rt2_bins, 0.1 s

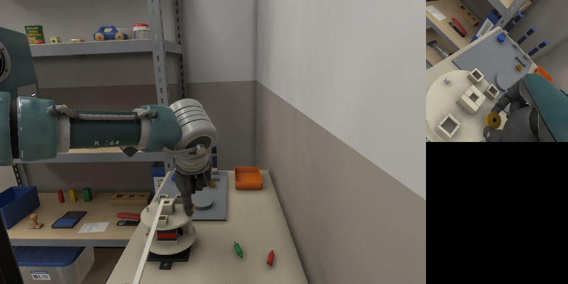R 468 -305 103, 1 -1 -100, 18 98 0, 10, tips 16 28 124, 16 62 126, 7 44 70, -10 41 61, -22 41 56. Base. Camera 389 -794 397, 26 92 -30, 96 -29 -4

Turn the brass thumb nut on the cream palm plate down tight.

0 128 128 128 128 128 128 215 128 126 128 128 130 128 128 128 128 128 128 128 128 128 128 128 128 128
